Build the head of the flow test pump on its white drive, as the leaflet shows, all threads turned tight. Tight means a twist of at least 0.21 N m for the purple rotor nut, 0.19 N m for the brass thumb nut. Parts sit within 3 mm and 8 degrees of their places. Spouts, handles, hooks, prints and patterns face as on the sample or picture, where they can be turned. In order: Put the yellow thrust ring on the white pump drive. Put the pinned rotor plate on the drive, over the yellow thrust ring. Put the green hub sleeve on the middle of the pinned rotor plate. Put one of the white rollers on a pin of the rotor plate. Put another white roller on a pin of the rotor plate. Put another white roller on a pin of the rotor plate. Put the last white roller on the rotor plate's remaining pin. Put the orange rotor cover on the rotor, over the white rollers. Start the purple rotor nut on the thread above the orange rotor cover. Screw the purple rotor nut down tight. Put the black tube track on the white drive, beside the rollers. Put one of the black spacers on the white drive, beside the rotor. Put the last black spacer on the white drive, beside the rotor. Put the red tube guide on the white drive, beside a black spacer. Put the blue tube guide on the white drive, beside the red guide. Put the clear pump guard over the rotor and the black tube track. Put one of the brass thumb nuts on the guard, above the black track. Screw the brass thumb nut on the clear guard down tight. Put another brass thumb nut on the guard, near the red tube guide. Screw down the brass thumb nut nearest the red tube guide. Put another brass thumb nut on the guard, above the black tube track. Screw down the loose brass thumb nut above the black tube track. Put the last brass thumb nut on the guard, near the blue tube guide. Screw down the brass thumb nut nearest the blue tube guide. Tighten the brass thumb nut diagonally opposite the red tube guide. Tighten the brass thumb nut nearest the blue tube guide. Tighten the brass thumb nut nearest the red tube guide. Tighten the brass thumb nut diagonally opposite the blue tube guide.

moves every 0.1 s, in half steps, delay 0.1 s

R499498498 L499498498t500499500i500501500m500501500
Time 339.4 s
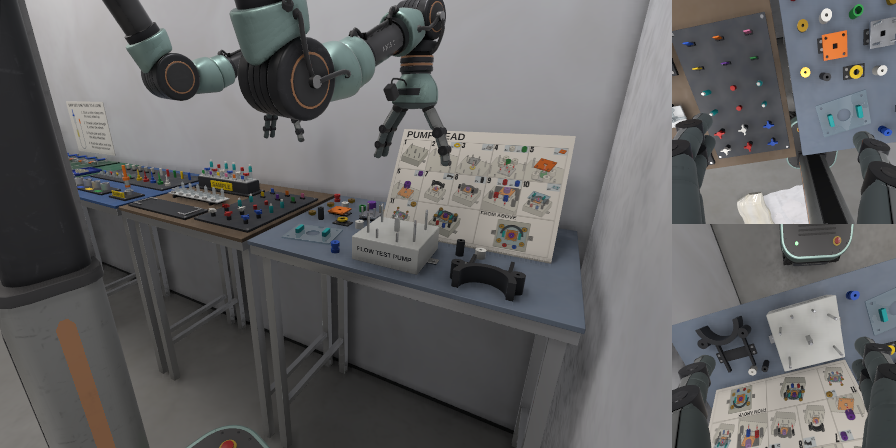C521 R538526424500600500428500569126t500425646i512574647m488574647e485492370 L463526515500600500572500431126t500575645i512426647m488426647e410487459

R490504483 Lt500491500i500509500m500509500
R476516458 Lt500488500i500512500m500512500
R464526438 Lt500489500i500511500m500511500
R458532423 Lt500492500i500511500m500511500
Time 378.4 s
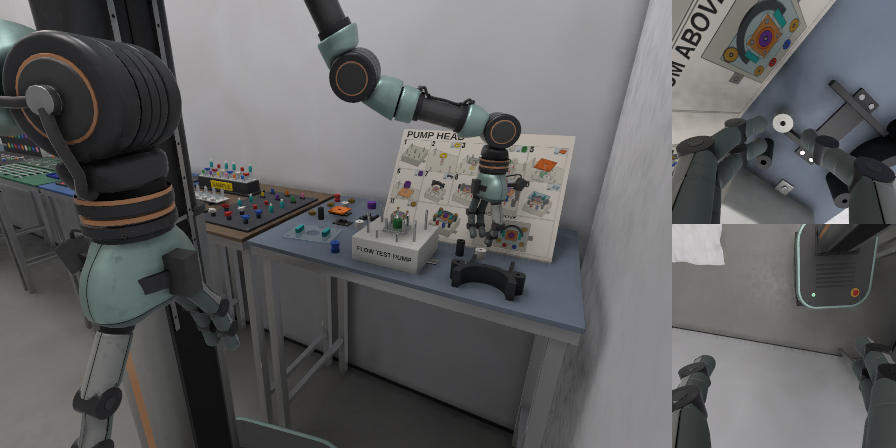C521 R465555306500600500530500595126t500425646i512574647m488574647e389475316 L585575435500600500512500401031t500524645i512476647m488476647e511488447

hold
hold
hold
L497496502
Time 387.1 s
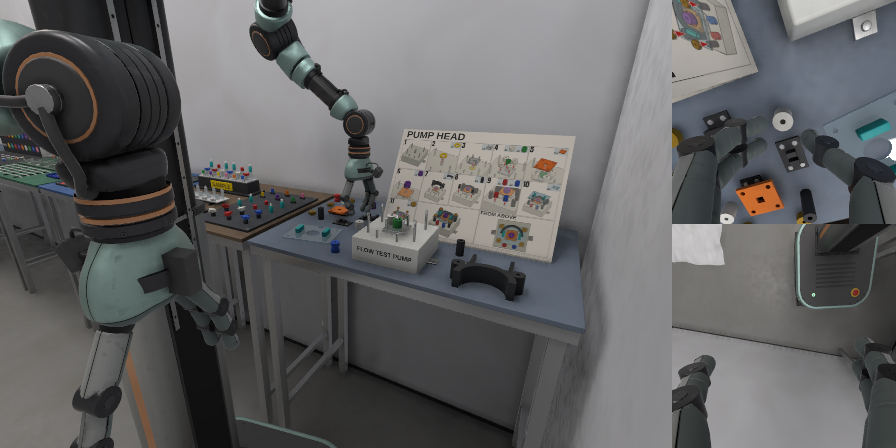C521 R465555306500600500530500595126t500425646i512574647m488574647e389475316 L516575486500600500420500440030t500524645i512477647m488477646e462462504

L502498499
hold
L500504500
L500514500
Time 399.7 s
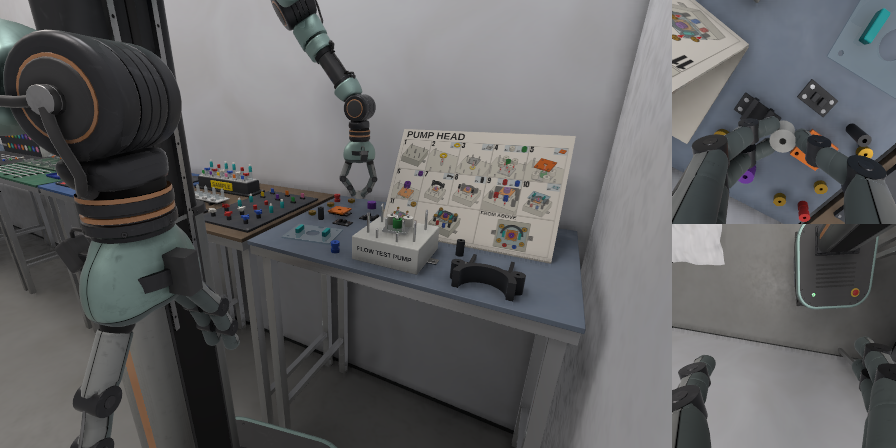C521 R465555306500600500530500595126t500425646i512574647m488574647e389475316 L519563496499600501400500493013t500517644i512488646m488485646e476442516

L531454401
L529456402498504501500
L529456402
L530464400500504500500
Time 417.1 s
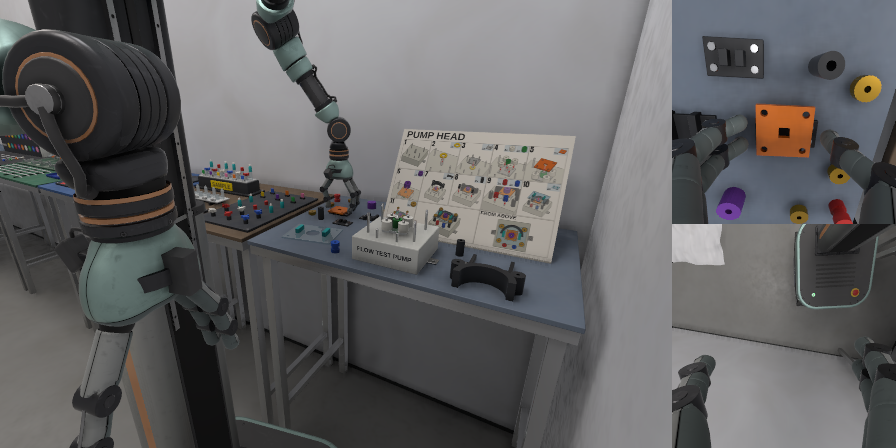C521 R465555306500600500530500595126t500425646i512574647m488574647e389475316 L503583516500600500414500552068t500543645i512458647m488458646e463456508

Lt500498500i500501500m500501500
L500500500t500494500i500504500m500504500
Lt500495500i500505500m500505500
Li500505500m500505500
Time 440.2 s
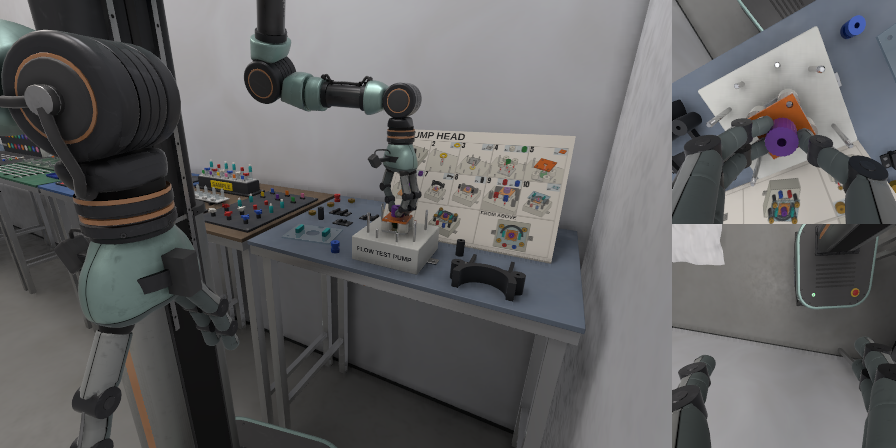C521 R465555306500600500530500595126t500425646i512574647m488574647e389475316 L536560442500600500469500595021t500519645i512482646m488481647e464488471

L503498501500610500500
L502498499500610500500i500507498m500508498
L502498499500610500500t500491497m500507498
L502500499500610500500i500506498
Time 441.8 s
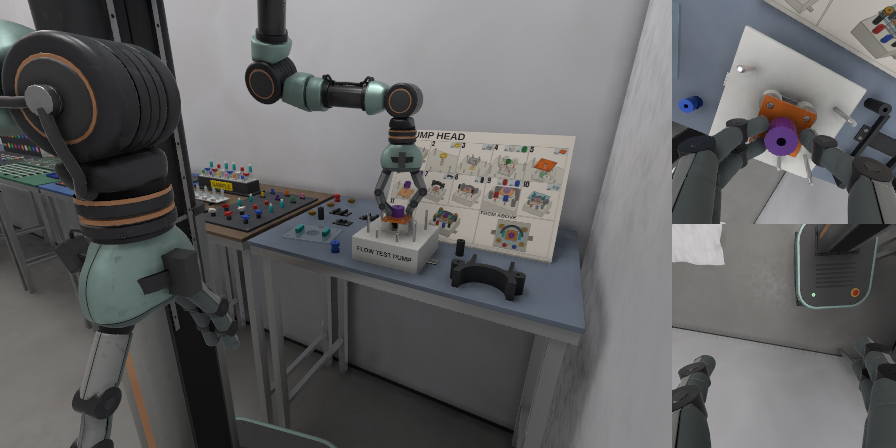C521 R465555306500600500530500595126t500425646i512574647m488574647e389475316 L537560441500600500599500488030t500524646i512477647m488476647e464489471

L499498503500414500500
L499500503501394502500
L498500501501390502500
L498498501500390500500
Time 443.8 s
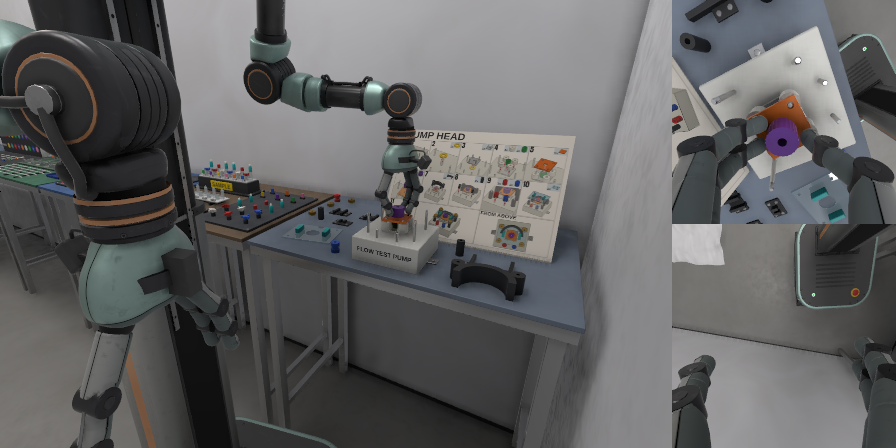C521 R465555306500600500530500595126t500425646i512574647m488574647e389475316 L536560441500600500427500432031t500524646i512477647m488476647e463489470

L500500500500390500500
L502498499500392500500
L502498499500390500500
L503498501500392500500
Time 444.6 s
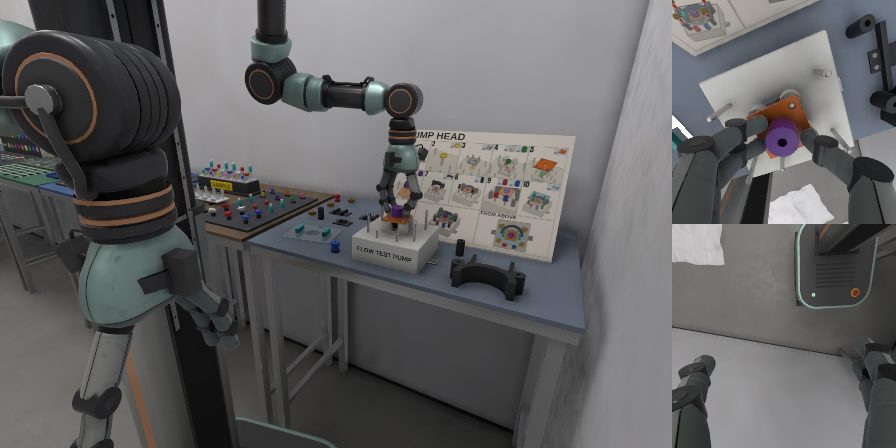C521 R465555306500600500530500595126t500425646i512574647m488574647e389475316 L537560441500600500572500431029t500523646i512478647m488477647e464489470

L500500500500484500500t500495500i500505500m500505500
L500500500500542500500t500497499i500503499m500503499
L499500498500588500500t500491496i500507497m500507497
L497500499500608500500t500488495i500509497m500509497
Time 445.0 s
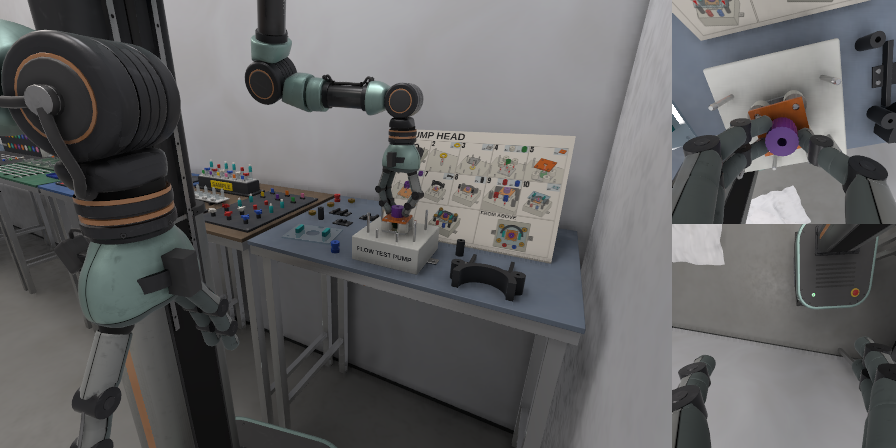C521 R465555306500600500530500595126t500425646i512574647m488574647e389475316 L537560441500600500554500416021t500519645i512482646m488481646e464489470

L498498501500612500500t500491497i500506498m500506498
L498498501500612500500t500491497i500507498m500507498
L498498501500610500500t500490496
L498498501500608500500t500489495i500508497m500508497
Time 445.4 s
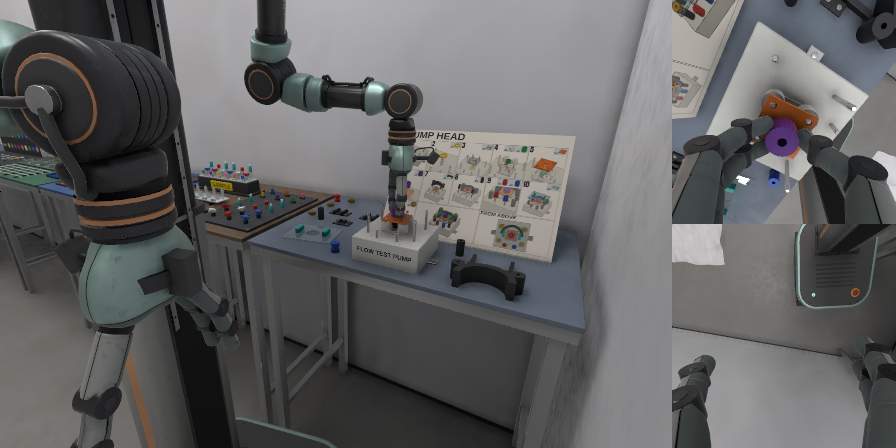C521 R465555306500600500530500595126t500425646i512574647m488574647e389475316 L536560441500600500475500403020t500519645i512482646m488481646e464489470

L498498501500610500500
L498498501500610500500t500487495i500509497m500509497
L498498501500612500500t500485495i500510497m500511497
L499498503500610500500t500484494i500512496m500512496
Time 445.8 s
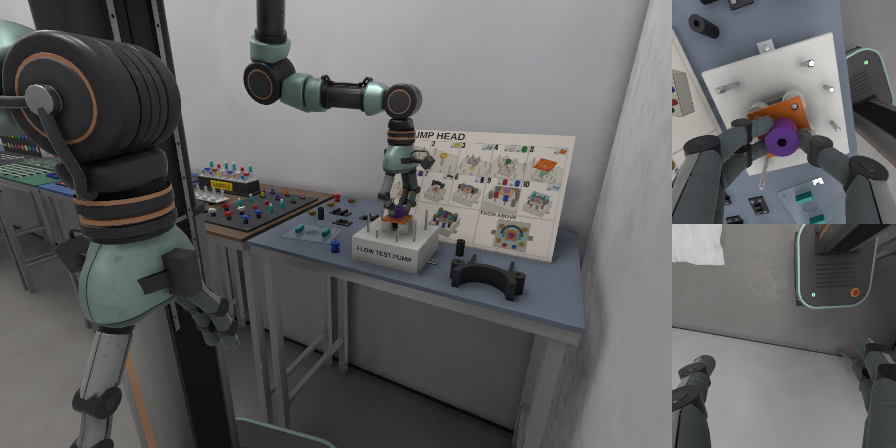C521 R465555306500600500530500595126t500425646i512574647m488574647e389475316 L536560441500600501412500452019t500518645i512482646m488482646e463489470

L499498503498612501500
L499498503498610501500
L501498502500612500500i500511496
L501498502500610500500
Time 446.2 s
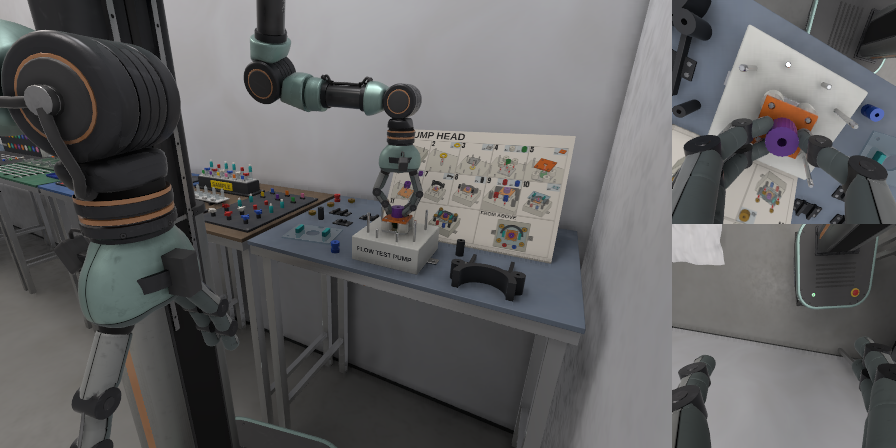C521 R465555306500600500530500595126t500425646i512574647m488574647e389475316 L536560442500600500405500532019t500518645i512483646m488482646e463488471

L501498502500610500500t500486495m500510497
L501498502500610500500i500510497
L501498502500610500500
L501498502500610500500t500487495
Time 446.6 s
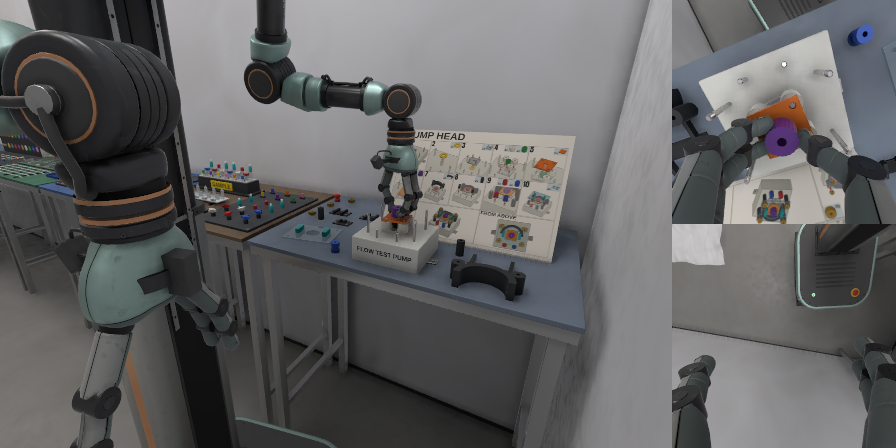C521 R465555306500600500530500595126t500425646i512574647m488574647e389475316 L536560442500600500459500591019t500518645i512482646m488482646e464488471

L503498501500610500500t500488495i500509497m500510497
L502498499500610500500t500489496m500509497
L502498499500610500500
L502498499500612500500i500508497
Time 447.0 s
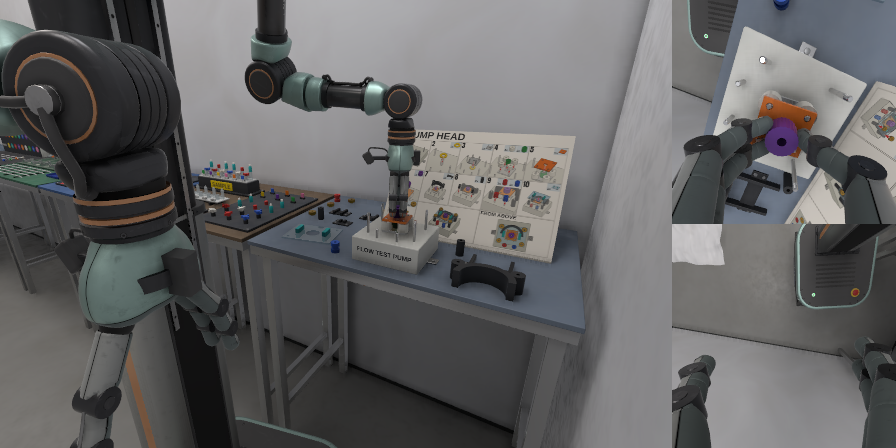C521 R465555306500600500530500595126t500425646i512574647m488574647e389475316 L536560442500600500539500592019t500518645i512482646m488481646e464488471

L502498499500610500500m500508497
L502498499500612500500t500490496
L499498498500612500500
L499498498500612500500
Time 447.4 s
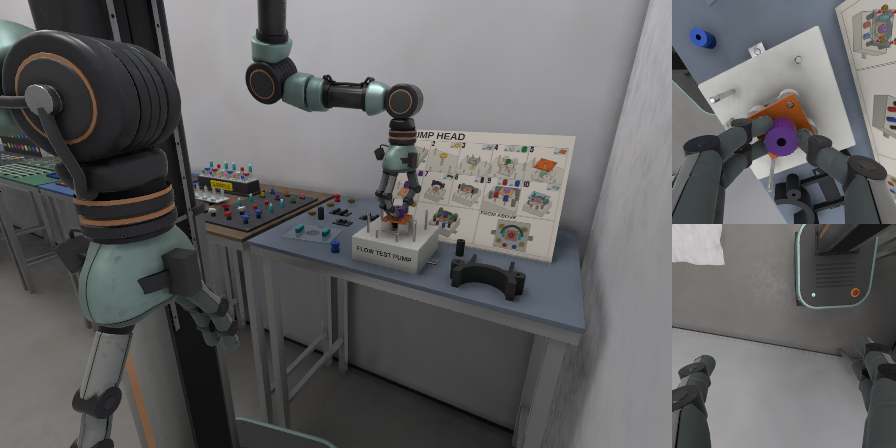C521 R465555306500600500530500595126t500425646i512574647m488574647e389475316 L537560442500600500594500533020t500518645i512482646m488481646e464489471

L499498498500600500500t500492497i500507498m500507498
L500498500500564500500t500497499i500502499m500502499
L500498500499522498500t500501500i500499500m500499500
Lt500502500i500498500m500498500
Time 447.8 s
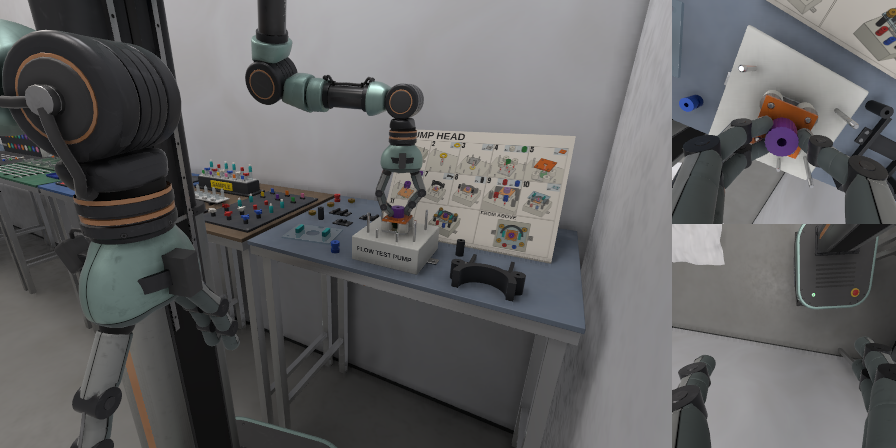C521 R465555306500600500530500595126t500425646i512574647m488574647e389475316 L537560441500600500599500486022t500519645i512481646m488480646e464489471

L498498501500500500500t500503500i500497500m500497500
hold
Lt500502500i500498500m500498500
L500500500500492500500t500502500m500499500
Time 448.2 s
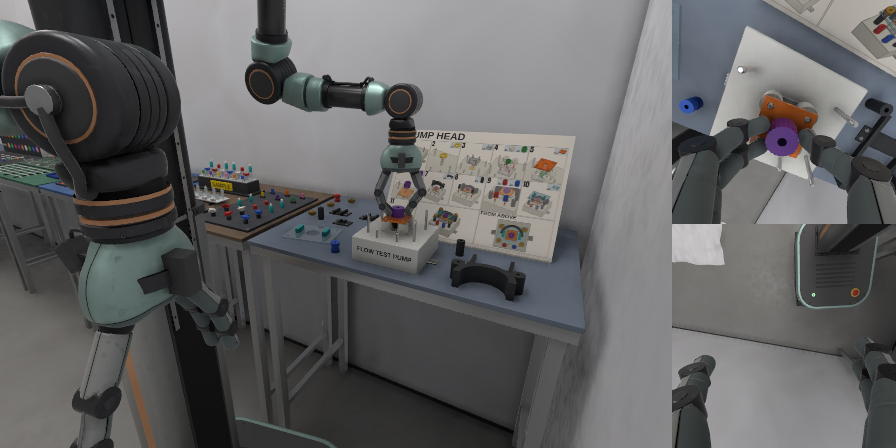C521 R465555306500600500530500595126t500425646i512574647m488574647e389475316 L537560442500600500599500486027t500522645i512478646m488477646e464489471

L500500500500454500500i500499500
L500498500500414500500i500499500
L498498501500394500500t500501500
L499498503500388500500
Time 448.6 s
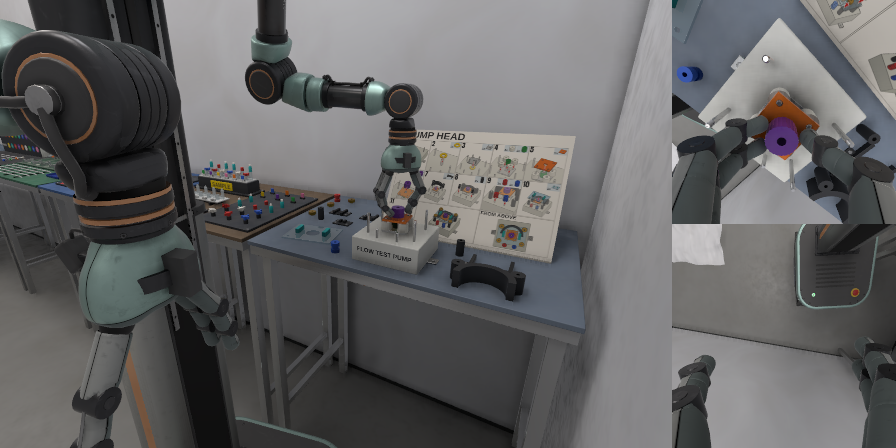C521 R465555306500600500530500595126t500425646i512574647m488574647e389475316 L537560442500600500592500538030t500524645i512477647m488477646e464489471

L499500503500390500500
L498500501500392500500
L497500502500390500500
L497498499500390500500
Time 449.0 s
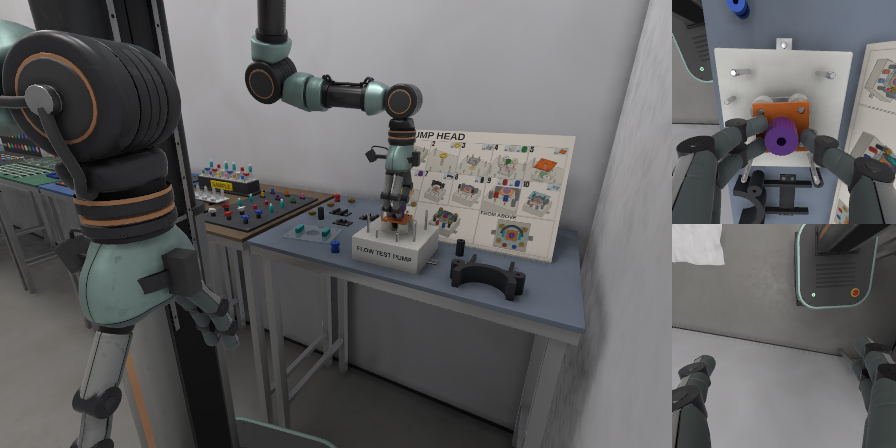C521 R465555306500600500530500595126t500425646i512574647m488574647e389475316 L537560442500600500535500594030t500524645i512477647m488477646e464488471

L497498499500390500500
L498498501500388500500
L498500501500390500500
L497500499500390500500
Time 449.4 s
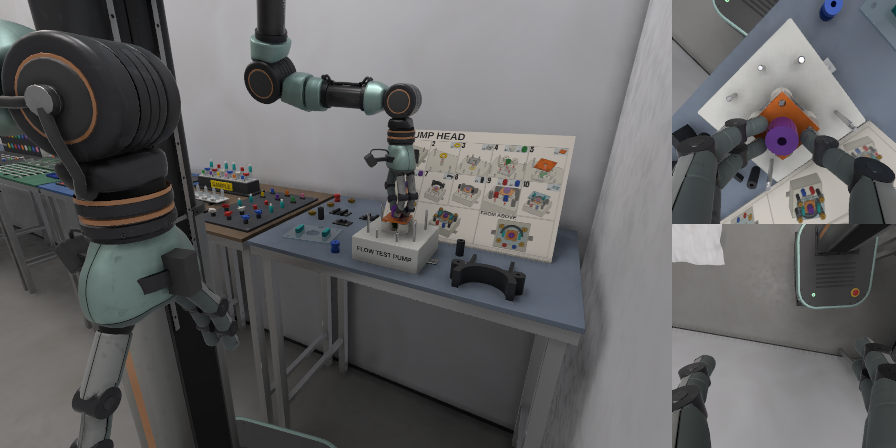C521 R465555306500600500530500595126t500425646i512574647m488574647e389475316 L536560442500600500455500589030t500524645i512477647m488477646e464488471

L499500498500390500500
L499498498500392500500
L499498498500390500500
L499498498500390500500
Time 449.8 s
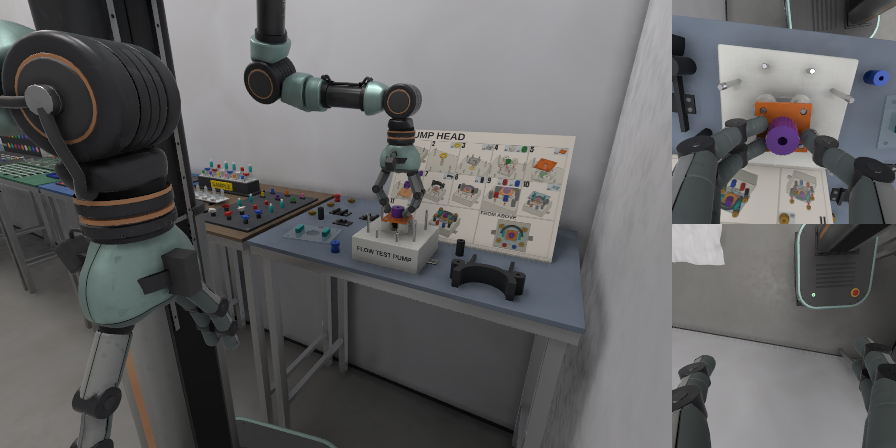C521 R465555306500600500530500595126t500425646i512574647m488574647e389475316 L536560442500600500404500528030t500524645i512477647m488477646e463489471

L499500498500392500500
L499500498499388498500
L501498497499390498500
L500498500500390500500
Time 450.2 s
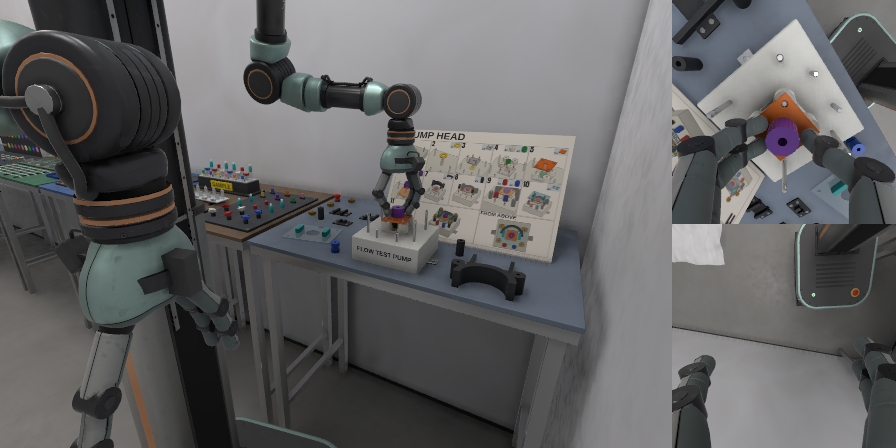C521 R465555306500600500530500595126t500425646i512574647m488574647e389475316 L536560441500600500414500449030t500524645i512477647m488477646e463489470

L502498499500388500500
L502500499500390500500
L502500499500388500500
L500500500500388500500
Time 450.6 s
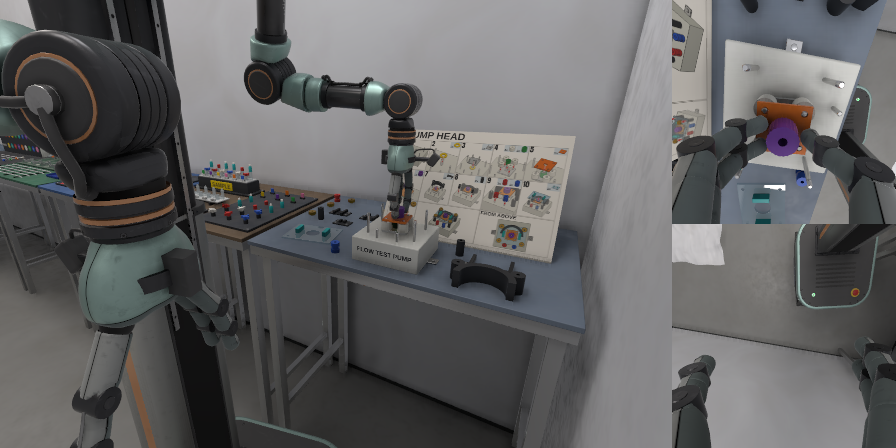C521 R465555306500600500530500595126t500425646i512574647m488574647e389475316 L536560441500600500479500402030t500524645i512477647m488477646e464489470

L500498500500388500500
L500498500500390500500
L501498502500390500500
L501500502500398500500t500496500i500504500m500504500
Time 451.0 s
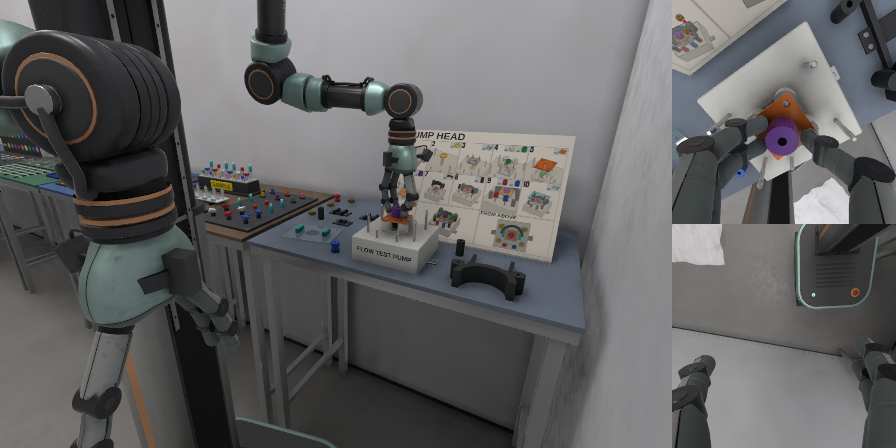C521 R465555306500600500530500595126t500425646i512574647m488574647e389475316 L536560441500600500557500418030t500524645i512477647m488477646e464489470

L500500500500434500500i500505500
L500498500500484500500t500495500i500505500m500505500
L500498500500542500500t500497499i500502499m500502499
L499500498500588500500t500490496i500508497m500507497
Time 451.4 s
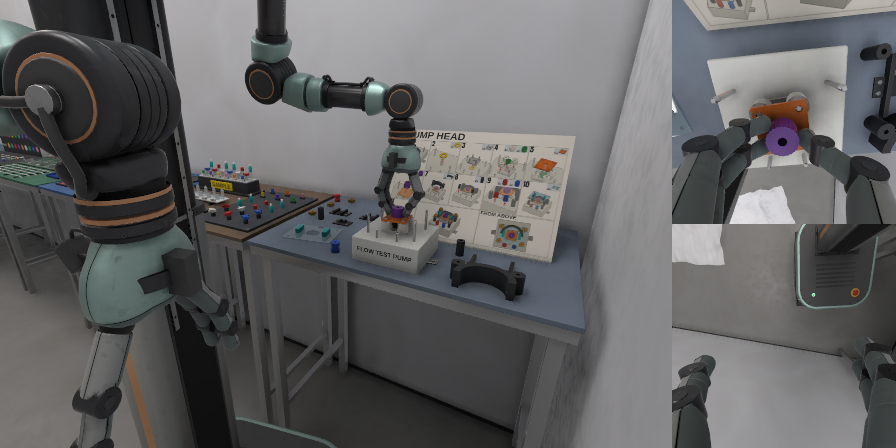C521 R465555306500600500530500595126t500425646i512574647m488574647e389475316 L537560441500600500569500428023t500521645i512480647m488481646e464489470

L499500498500608500500t500484493i500512495m500512496
L497498499500610500500t500486494i500511496m500511496
L498498501500608500500t500486495i500511497m500511497
L498498501500612500500t500485494m500511496
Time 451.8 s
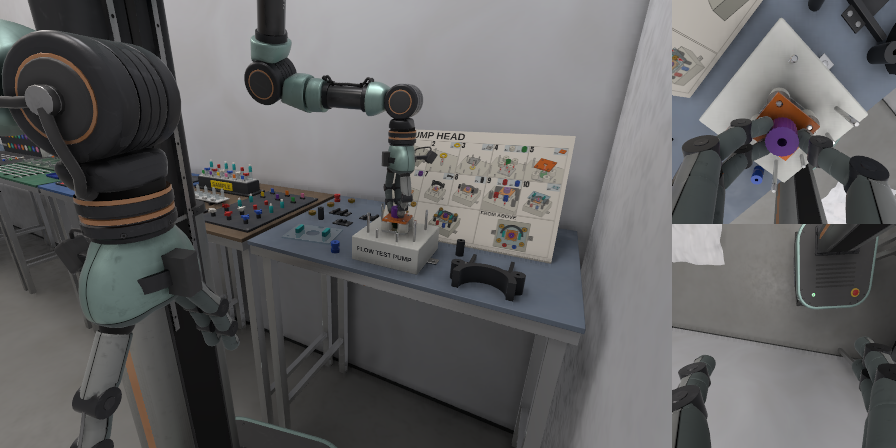C521 R465555306500600500530500595126t500425646i512574647m488574647e389475316 L536560441499600500495500400019t500519644i512482646m488482646e464489470

L498498501499610498500i500511496m500512496
L498498501499610498500t500484494
L498498501500610500500
L498498501501610502500
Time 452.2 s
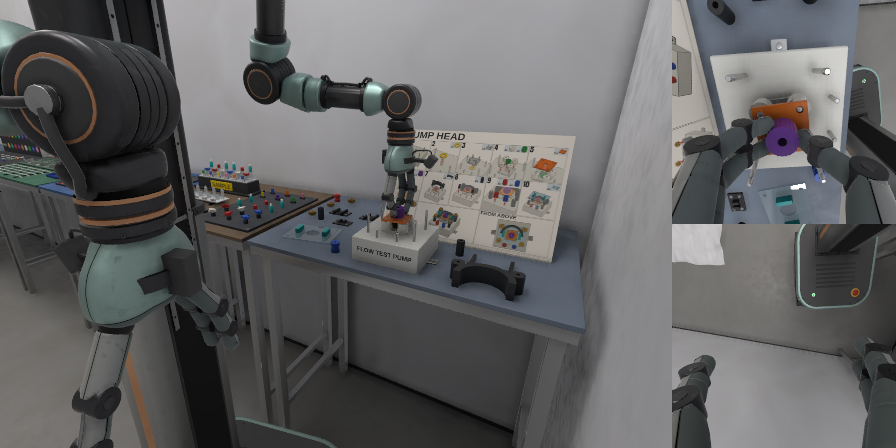C521 R465555306500600500530500595126t500425646i512574647m488574647e389475316 L536560441500600500424500435019t500519645i512483646m488482646e463489470

L499498503500612500500
L499498503500610500500
L499498503500608500500
L501498502500612500500t500483493i500512496m500512496
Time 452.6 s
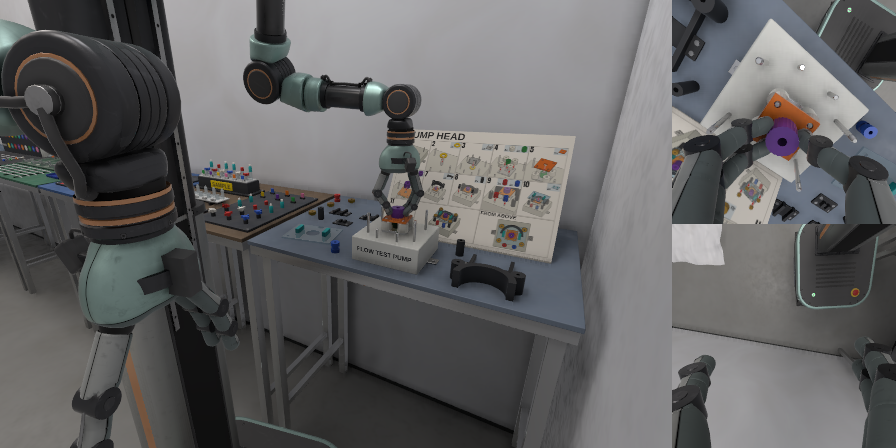C521 R465555306500600500530500595126t500425646i512574647m488574647e389475316 L536560442500600500401500512019t500519645i512483646m488482646e463488471

L501498502500610500500
L501498502500610500500m500513496
L501498502500610500500
L501498502500612500500
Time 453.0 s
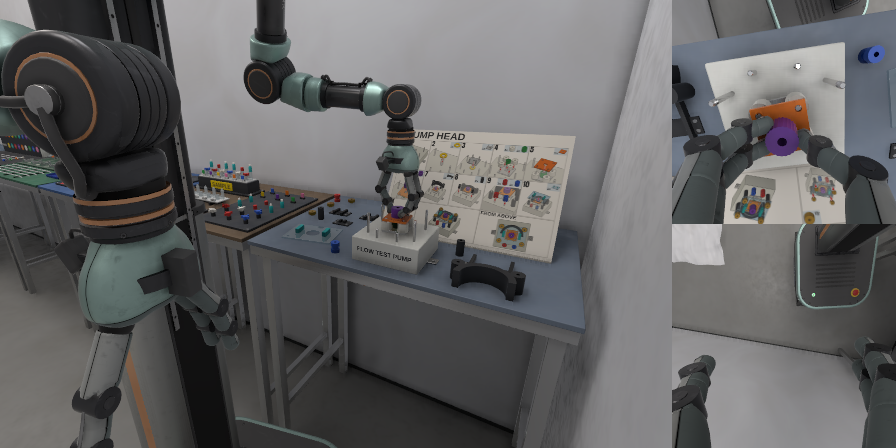C521 R465555306500600500530500595126t500425646i512574647m488574647e389475316 L536560442500600500441500581019t500518645i512482646m488482646e463488471

L501498502500612500500
L503498501500612500500t500485494m500512496
L502498499500610500500i500511496
L502498499500608500500t500486494m500511496
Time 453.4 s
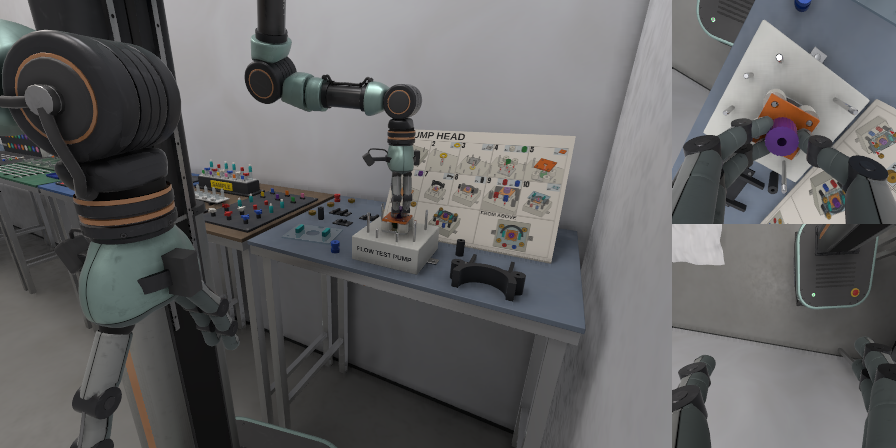C521 R465555306500600500530500595126t500425646i512574647m488574647e389475316 L536560442500600500520500598019t500518645i512482646m488482646e464488471

L502498499500608500500
L502498499500610500500
L502498499502612499500
L502498499502612499500
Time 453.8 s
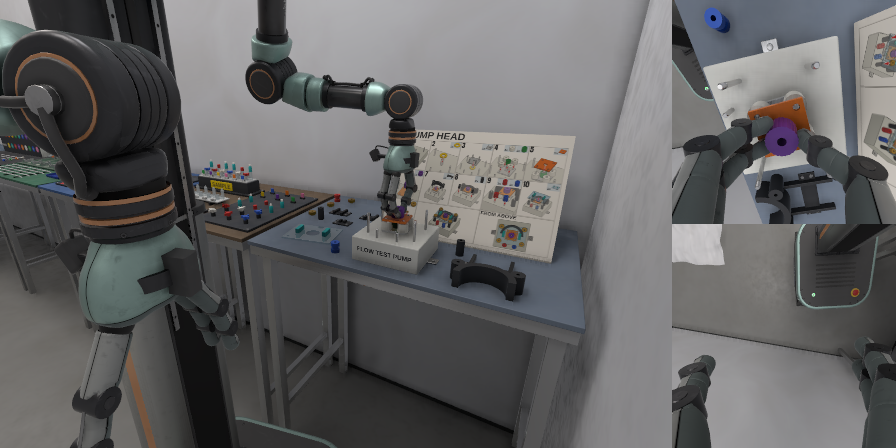C521 R465555306500600500530500595126t500425646i512574647m488574647e389475316 L537560442500600500585500552019t500518645i512482646m488482646e464489471

L499498498500610500500
L499498498500602500500t500490496i500508497m500509497
L500498500500562500500t500496499i500503499m500503499
L500498500500524500500t500501500i500499500m500499500
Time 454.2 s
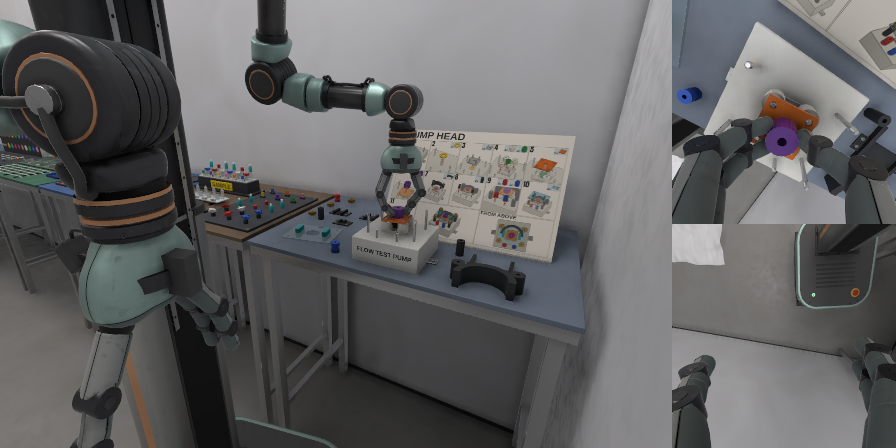C521 R465555306500600500530500595126t500425646i512574647m488574647e389475316 L537560441500600500599500487020t500519645i512482646m488482646e464489470

Lt500502500i500498500m500498500
Lt500503500i500497500m500497500
hold
hold
L498500501500454500500
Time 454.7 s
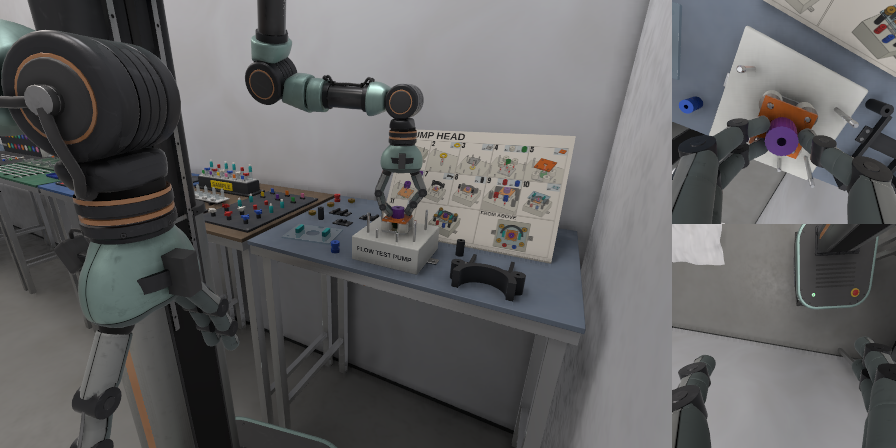C521 R465555306500600500530500595126t500425646i512574647m488574647e389475316 L537560441500600500599500486027t500522645i512478646m488478646e464489470

L498500501500410500500
L498498501500392500500i500499500m500499500
L499498503500390500500t500501500
L499500503500390500500t500502500
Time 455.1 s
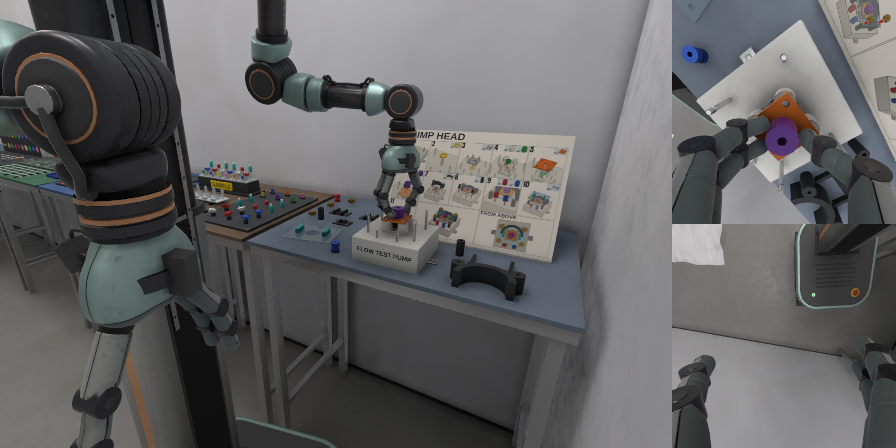C521 R465555306500600500530500595126t500425646i512574647m488574647e389475316 L537560442500600500583500555028t500523645i512478646m488478646e464489471

L498500501500390500500i500499500m500499500
L498498501500392500500
L498498501500392500500
L498500501500392500500
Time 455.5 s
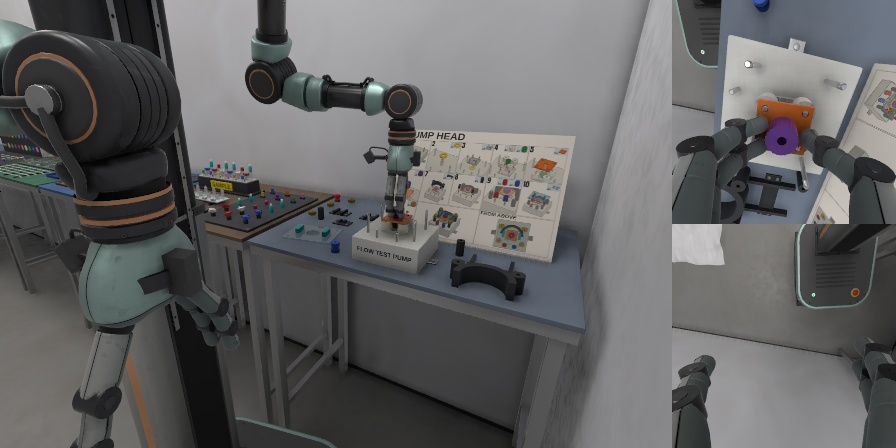C521 R465555306500600500530500595126t500425646i512574647m488574647e389475316 L537560442500600500516500599030t500524645i512477646m488477646e464488471

L497500499500392500500
L497500499500392500500
L497498499500390500500
L497498499500390500500
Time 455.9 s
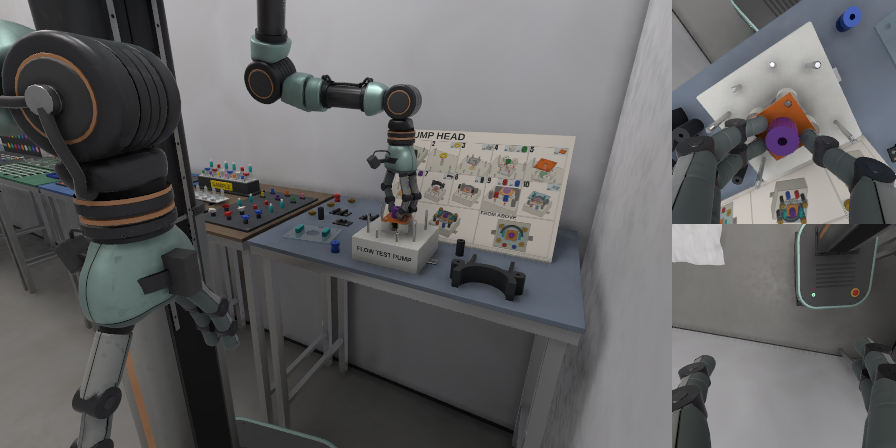C521 R465555306500600500530500595126t500425646i512574647m488574647e389475316 L536560442500600500439500579030t500524645i512477646m488477646e464488471

L497498499500392500500
L499500498500392500500
L499500498500392500500
L499498498500392500500
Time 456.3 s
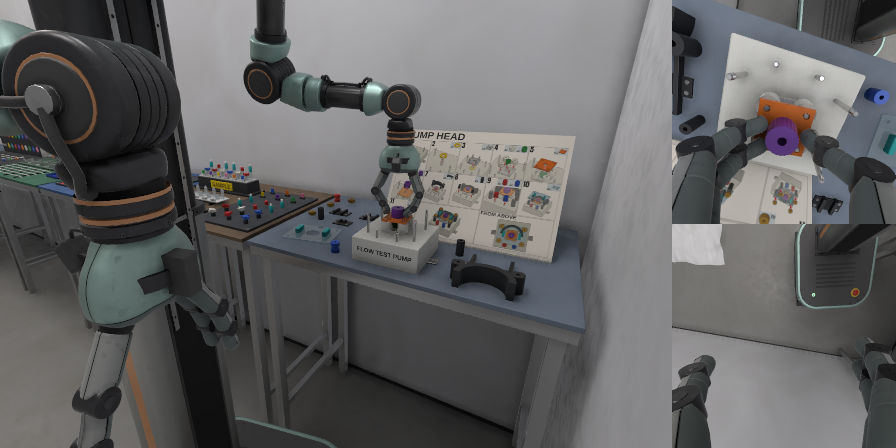C521 R465555306500600500530500595126t500425646i512574647m488574647e389475316 L536560442500600500401500511030t500524645i512477646m488477646e463489471

L499498498500396500500t500497500i500503500m500504500
L500500500500434500500t500496500i500504500
L500500500500484500500i500504500m500504500
L500498500500542500500t500501500i500499500m500500501
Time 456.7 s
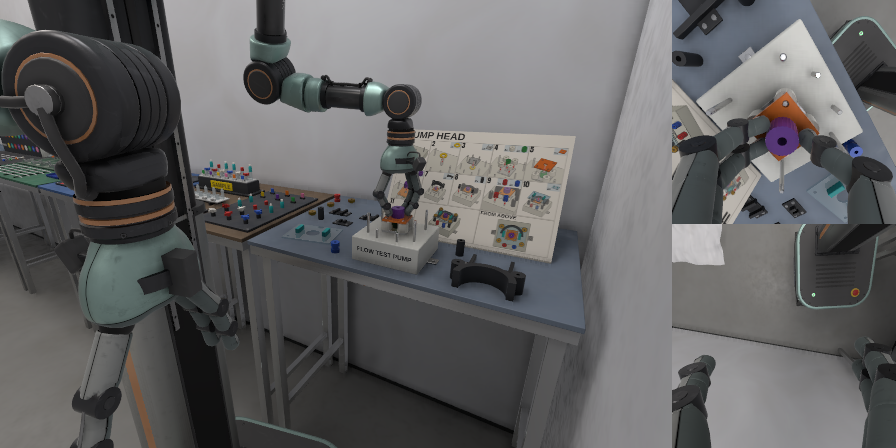C521 R465555306500600500530500595126t500425646i512574647m488574647e389475316 L536560441500600500407500464024t500521645i512480646m488480646e463489470

L500498500500586500500t500490497i500507498m500507498
L501500502500606500500t500479491i500515494m500516494
L499500503500608500500t500472486i500522491m500522490
L501498502500612500500t500476488i500519492m500519492
